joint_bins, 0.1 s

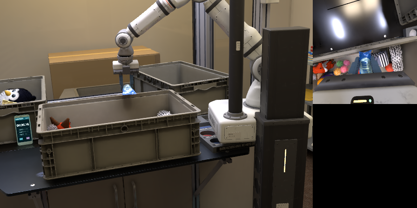R joints -77 34 91 -10 51 77, 219 572 235, 14 3 -99, 11 -99 -1, 32. Torso joints 561. Base. Camera -1403 472 626, 96 -2 -28, -3 -100 -5

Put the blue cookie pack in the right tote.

136 123 137 128 126 132 67 128 128 128 128
